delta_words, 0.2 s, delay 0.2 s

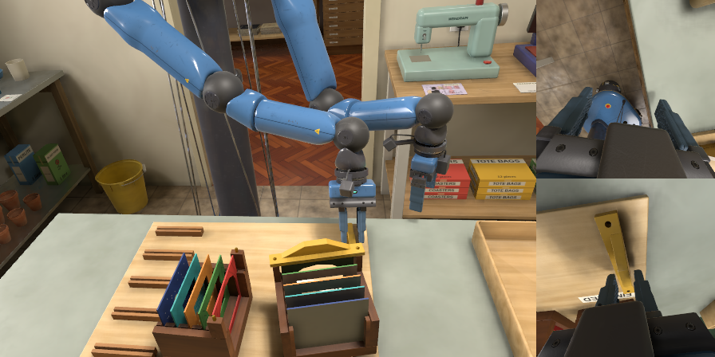R 120 622 653, -4 93 -37, 100 1 -8, 26. L 313 626 785, 0 100 0, -56 0 -83, 94. Base. Camera 675, -6 57 82, 99 11 0

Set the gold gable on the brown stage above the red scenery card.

R down 5 tipaway 0 L right 0 B500500500
